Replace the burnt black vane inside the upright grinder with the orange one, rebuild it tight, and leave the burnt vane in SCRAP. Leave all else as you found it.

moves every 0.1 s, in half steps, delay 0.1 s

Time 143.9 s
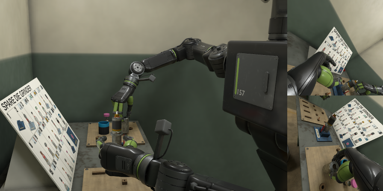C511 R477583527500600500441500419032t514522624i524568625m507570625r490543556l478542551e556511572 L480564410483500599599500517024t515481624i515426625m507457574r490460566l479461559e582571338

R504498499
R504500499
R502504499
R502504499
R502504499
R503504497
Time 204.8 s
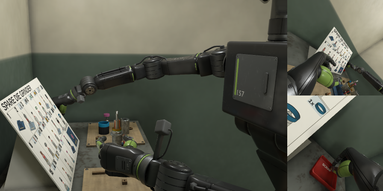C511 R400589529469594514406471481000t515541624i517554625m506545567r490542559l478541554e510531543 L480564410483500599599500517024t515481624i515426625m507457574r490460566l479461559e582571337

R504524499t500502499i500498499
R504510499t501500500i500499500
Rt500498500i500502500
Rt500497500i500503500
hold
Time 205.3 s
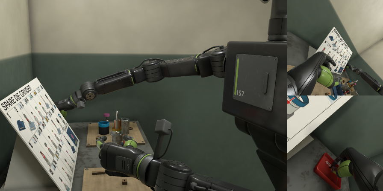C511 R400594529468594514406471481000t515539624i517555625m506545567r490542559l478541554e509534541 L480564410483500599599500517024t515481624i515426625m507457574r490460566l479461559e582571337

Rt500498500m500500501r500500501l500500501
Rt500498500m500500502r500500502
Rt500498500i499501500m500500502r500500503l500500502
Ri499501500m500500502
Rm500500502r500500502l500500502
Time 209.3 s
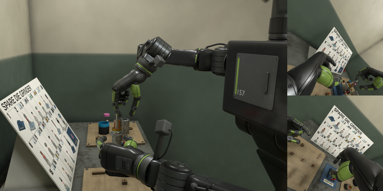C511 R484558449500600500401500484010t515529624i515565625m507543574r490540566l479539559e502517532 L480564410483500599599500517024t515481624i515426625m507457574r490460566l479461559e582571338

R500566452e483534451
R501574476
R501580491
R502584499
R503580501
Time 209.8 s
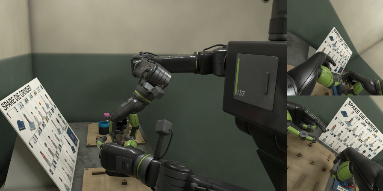C511 R483578439500600500401500484010t515529624i515565625m507543574r490540566l479539559e497526519 L480564410483500599599500517024t515481624i515426625m507457574r490460566l479461559e582571337

R503550501
hold
hold
hold
R503498501
hold
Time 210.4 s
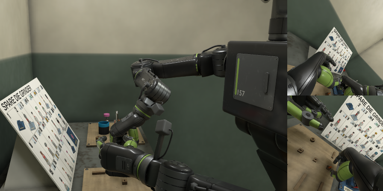C511 R483587439500600500401500484010t515529624i515565625m507543574r490540566l479539559e498533519 L480564410483500599599500517024t515481624i515426625m507457574r490460566l479461559e582571337

R501500502
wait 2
R503498501
hold
R503500501t500504500i500496500
R500508500
R498518501i500496500
R500520500t500499500i500499500
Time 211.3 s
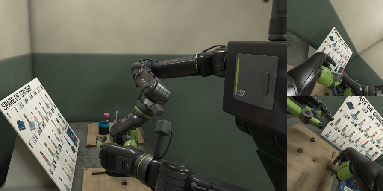C511 R483589439500600500401500484006t515531624i515562625m507543574r490540566l479539559e498533520 L480564410483500599599500517024t515481624i515426625m507457574r490460566l479461559e582571337

R500518500t501503499i501496499m500500499r500500499l500500499e500504496
R502510499t500502500i500499500m499500500r499500500l501500500
Ri500498500l501500500
R503500501t500504499i500495499m500500497r500500498l500501498
Rt500502501i500497501m500500501r501500500l500500501
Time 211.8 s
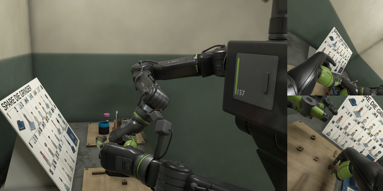C511 R482593439500600500401500484002t515534624i516559625m506543574r490540566l479539559e498535519 L480564410483500599599500517024t515481624i515426625m507457574r490460566l479461559e582571338

Rt500502501i500497501m500500501r500500501l500500501
Rt499502501i500497501
Rt500504500i501494499
Rt500505500
Ri500498500
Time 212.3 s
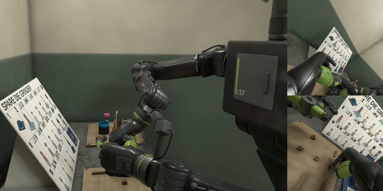C511 R482593439500600500401500484000t515538625i516553626m506543574r490540566l479539560e498535519 L480564410483500599599500517024t515481624i515426625m507457574r490460566l479461559e582571338

Rt501504498i501495498r500500499l500500499
Rt501506497i502491497m500500497r500500497l500500497
Rl501500497
Rt500507498m500500497r500500497
Rm500500497r500500497l501501498
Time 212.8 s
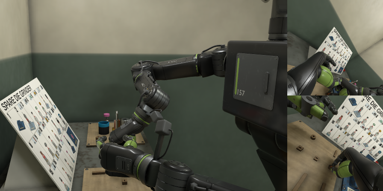C511 R482593439500600500401500484000t515539624i517552626m506543572r490540564l479539557e498535519 L480564410483500599599500517024t515481624i515426625m507457574r490460566l479461559e582571338

Rm501500497l500500498
Rm501500497r500500497l500500498
R503496501m500500497l500500498
R503486501
R503472501t501507498m500501498r500501498l500501498
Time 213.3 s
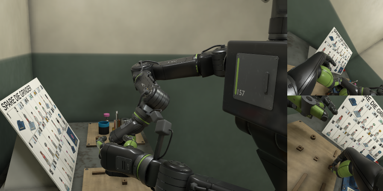C511 R482593439500600500401500484000t515539624i517552626m507544567r490540560l479540554e498535519 L480564410483500599599500517024t515481624i515426625m507457574r490460566l479461559e582571338

R502452499
R502434499
R500412500m500500499r500502499e494456500
R500396500e493442499
R501392502e496442500
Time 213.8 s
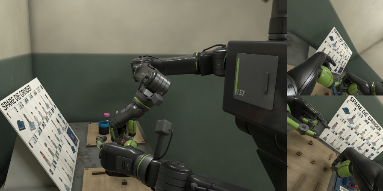C511 R482578439500600500401499484000t515539624i517552626m507544565r490541558l478541552e497528520 L480564410483500599599500517024t515481624i515426625m507457574r490460566l479461559e582571338

R499396509502498499500
R493412525502490499500
R486432545500478500500
R480454568499460498500
R474472586499444498500
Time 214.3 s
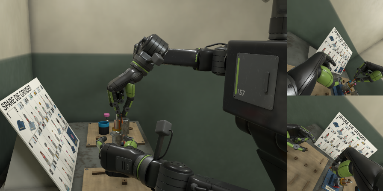C511 R481553444500600500403500475000t515539624i517552626m507544565r490542557l478541552e500515527 L480564410483500599599500517024t515481624i515426625m507457574r490460566l479461559e582571338

R470486598499436498500
R470494602500438500500
R472502591498446501500
R478512569498456501500
R490528539501474502500
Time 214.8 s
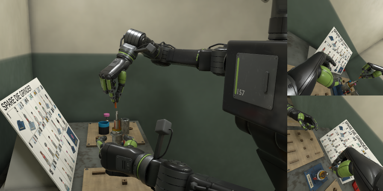C511 R473549470500600500430500429000t515539624i517552626m507544565r490542557l478541552e520518555 L480564410483500599599500517024t515481624i515426625m507457574r490460566l479461559e582571338

R498542512501490502500
R502550499
R504548499
R504528500t502507498
hold
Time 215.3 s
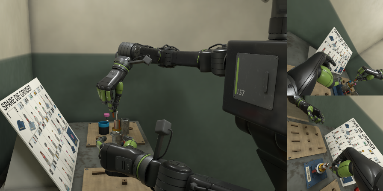C511 R471561475500600500439500421000t515539624i517552626m507544565r490542557l478541552e525521558 L480564410483500599599500517024t515481624i515426625m507457574r490460566l479461559e582571338

hold
R502498499
R502498499498500501500
R503502501487500501500
R503502503477500503500
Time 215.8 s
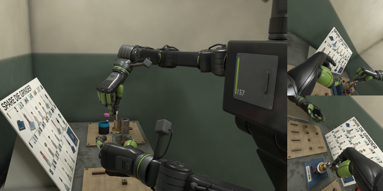C511 R471562475499600499439499421000t515539624i517552626m507544565r490542557l478541552e526521559 L480564410483500599599500517024t515481624i515426625m507457574r490460566l479461559e582571338

R505500502482500503500
R508498499
R507498495
R506498493
hold
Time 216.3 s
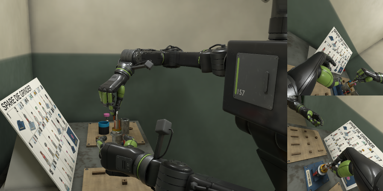C511 R472563475498599488439489421000t515539624i517552626m507544565r490542557l478541552e530521562 L480564410483500599599500517024t515481624i515426625m507457574r490460566l479461559e582571338

hold
R502498499
R501498497
hold
Rt503507498
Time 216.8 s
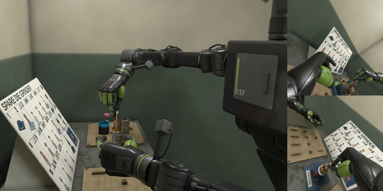C511 R472563474498599488439489421000t515539624i517552626m507544565r490542557l478541552e530521562 L480564410483500599599500517024t515481624i515426625m507457574r490460566l479461559e582571338

R501496497
R502496495
R503498497
R504498500
hold
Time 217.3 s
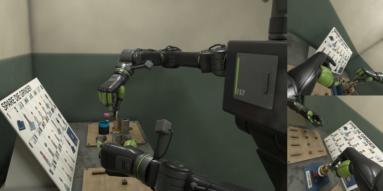C511 R472563474498599488439489421000t516539624i517552626m507544565r490542557l478541552e529521561 L480564410483500599599500517024t515481624i515426625m507457574r490460566l479461559e582571338

R506498498
R506500498
hold
R502498499
hold
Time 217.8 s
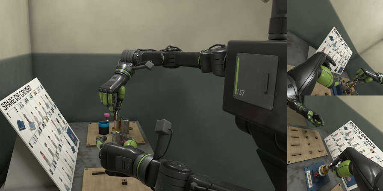C511 R472563474498599488439489421000t516539624i517552626m507544565r490542557l478541552e530521562 L480564410483500599599500517024t515481624i515426625m507457574r490460566l479461559e582571338

hold
hold
R504496499
R503496497
R503496497
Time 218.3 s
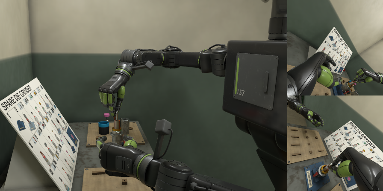C511 R472563474498599488439489421000t516539624i517552626m507544565r490542557l478541552e530521562 L480564410483500599599500517024t515481624i515426625m507457574r490460566l479461559e582571338

hold
hold
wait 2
R502496499
R500496500
R498496501
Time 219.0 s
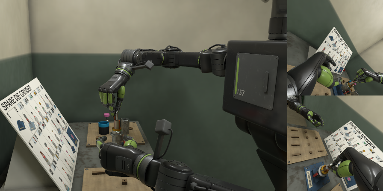C511 R472563474498599488439489421000t516539624i517552626m507544565r490542557l478541552e530521561 L480564410483500599599500517024t515481624i515426625m507457574r490460566l479461559e582571338

R497498503
R497498503
R497498503
hold
hold
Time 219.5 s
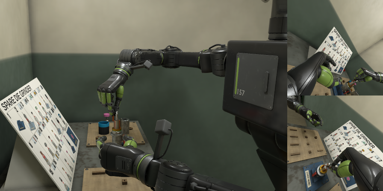C511 R471563475498599488439489421000t516539624i517552626m507544565r490542557l478541552e530521561 L480564410483500599599500517024t515481624i515426625m507457574r490460566l479461559e582571338

hold
R501498502495500493500
R500498504494500490500
R501498502495500493500
R506496498t501508498i500493498
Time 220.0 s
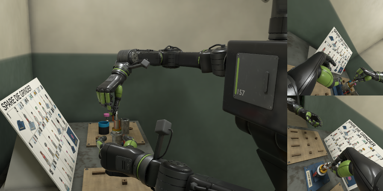C511 R470563475503599485439490422000t516539624i517552626m507544565r490542557l478541552e530521561 L480564410483500599599500517024t515481624i515426625m507457574r490460566l479461559e582571338

R509496496
R509496494
hold
R501498497
R501498497
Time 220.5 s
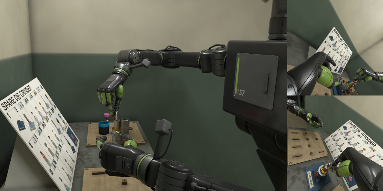C511 R471563475503599484439490422000t516539625i517552626m507544565r490542557l478541552e530521562 L480564410483500599599500517024t515481624i515426625m507457574r490460566l479461559e582571338

R500498496
hold
hold
R503496497
hold
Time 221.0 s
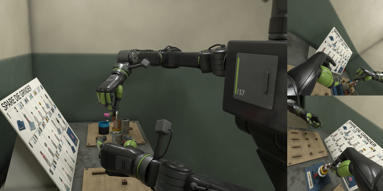C511 R471563474503599484439490422000t516539625i517552626m507544565r490542557l478541552e529522561 L480564410483500599599500517024t515481624i515426625m507457574r490460566l479461559e582571338

hold
R504498500
hold
R504500499
R504500499
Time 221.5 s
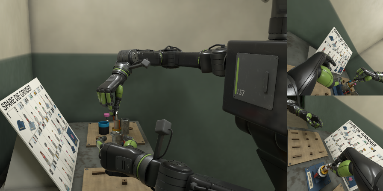C511 R471563474503599484439489422000t516539625i517552626m507544565r490542557l478541552e529522561 L480564410483500599599500517024t515481624i515426625m507457574r490460566l479461559e582571338

hold
hold
R502500499
R502502499499502498500
R504504499
R504504499499500498500
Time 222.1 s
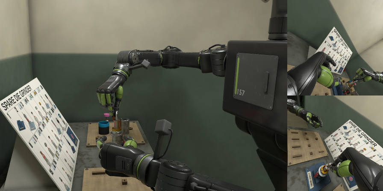C511 R471563474504599484438490422000t516539625i517552626m507544565r490542557l478541552e529522561 L480564410483500599599500517024t515481624i515426625m507457574r490460566l479461559e582571338

R504504499t500508497
R504504499
R504502499499500498500
R502500499
R502500499
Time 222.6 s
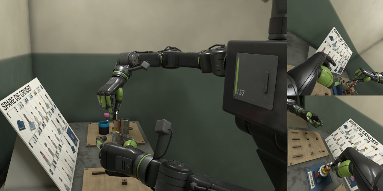C511 R471565474505598483438490422000t515539624i517552626m507544565r490542557l478541552e529522561 L480564410483500599599500517024t515481624i515426625m507457574r490460566l479461559e582571338

hold
hold
hold
R504496499501500504500
R506494498502500506500
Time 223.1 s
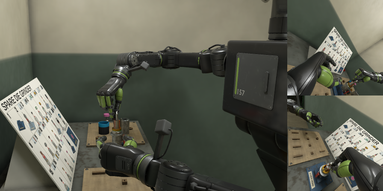C511 R471565474505598483438490422000t515539624i517552626m507544565r490542557l478541552e529522561 L480564410483500599599500517024t515481624i515426625m507457574r490460566l479461559e582571338

R507494495502500506500
R505496496502500506500
R506498498501500504500
R504498499
hold
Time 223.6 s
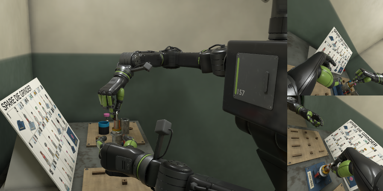C511 R472565474501599485438489422000t515539624i517552626m507544565r490542557l478541552e530522562 L480564410483500599599500517024t515481624i515426625m507457574r490460566l479461559e582571338

hold
Rt501504499i501496499
Rt501500500i500501500
Rt500498500i500502500
Rt500496500i499504500
Rt500496500i499508500m500500502r500500502l500500502
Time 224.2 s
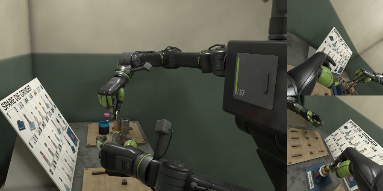C511 R472565474501599485438489422000t515537625i517551626m507544565r490542557l478541552e530522562 L480564410483500599599500517024t515481624i515426625m507457574r490460566l479461559e582571338

Rt500496499i499510499m500499505
Rt500500499i499506499m500500506r500497504l501499505
Rt500501500i499502500m500500502r500497504
Ri500499501m500500502r500498504l500499504
Rm500500502
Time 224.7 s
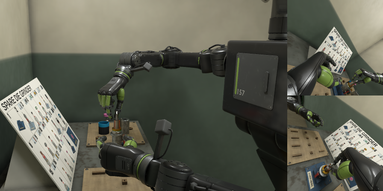C511 R472565474501599485438489422002t515534624i516560625m507544570r490539562l479540557e530522562 L480564410483500599599500517024t515481624i515426625m507457574r490460566l479461559e582571338

Rt500501500i500499500r500500502
Rm500500502l501500501
R502494499t500489500i499511500m500500502r500501501
R500492500t500484500i499516500r500501501
R500488500m500500502r500501501
R502488499
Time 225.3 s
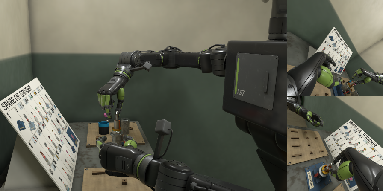C511 R472564474501599485438489422014t515526625i515567626m507544573r490540565l479539559e530522562 L480564410483500599599500517024t515481624i515426625m507457574r490460566l479461559e582571338

R509488494510492503500
R522488485525480503500e468492480
R523490482527480502500
R513494490514490503500
hold
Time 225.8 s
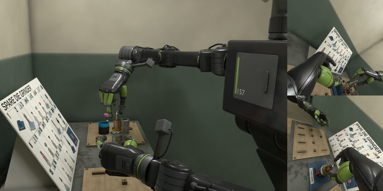C511 R474562472500600499447499415025t515519624i515574626m507544575r490540566l479539559e525521558 L480564410483500599599500517024t515481624i515426625m507457574r490460566l479461559e582571338

hold
hold
hold
R499512498493500488500
R497524499487500477500
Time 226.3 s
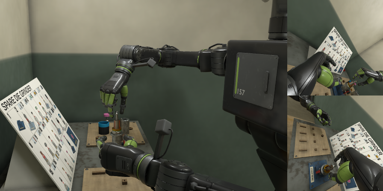C511 R475562472500600500448500415025t515519624i515574626m507544575r490540566l479539559e525521558 L480564410483500599599500517024t515481624i515426625m507457574r490460566l479461559e582571338

R500530500491500484500
R503530501
R504518500
hold
hold
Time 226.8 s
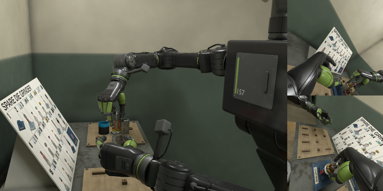C511 R475569472511599494448500415025t515519624i515574626m507544575r490540566l479539559e525523558 L480564410483500599599500517024t515481624i515426625m507457574r490460566l479461559e582571338

Rt500506500i500494500
hold
Rt500502500i500497500
Rt501505499i501494499m500500498r500500499l500500499
Rt500504500i500493500m499500500r499500500l500499500
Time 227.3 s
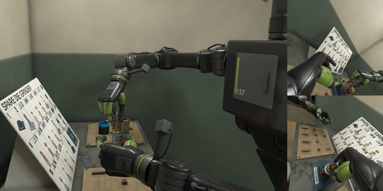C511 R475569472511599494448500415017t515524624i515569626m507544575r490540566l479539559e525523558 L480564410483500599599500517024t515481624i515426625m507457574r490460566l479461559e582571338

Rt500509500i500494500r500500501
Rt500503500i500495500m500500501r500500501l500500501
Rt500504500
Rt500502499i500495499m500500499l500501500
Rt501504499i501495498m500500497r500500497l500500498
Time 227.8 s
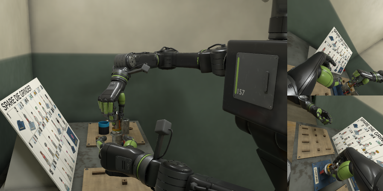C511 R475569472511599494448500415009t515529624i515563626m506544574r490540566l479539560e525522558 L480564410483500599599500517024t515481624i515426625m507457574r490460566l479461559e582571338

Rt500505499i501494499
Rm500500497r500500497l501500497
Rt500504499i500496499
Rt500501500i500499499m500500501r500500501l500500501
Rt500499500i500501499
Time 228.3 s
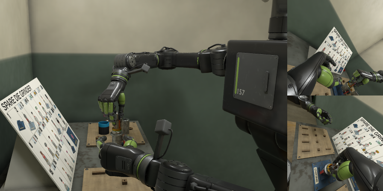C511 R475569472511599494448500415008t515530624i515562626m506544571r490540563l479539557e525522558 L480564410483500599599500517024t515481624i515426625m507457574r490460566l479461559e582571338

Rt500496500i500503500
Rt500495500i500505500
Rt500490500i500512500m500500501r500500501
Rt500493500l500500501
Ri499506500m500500501r500500501
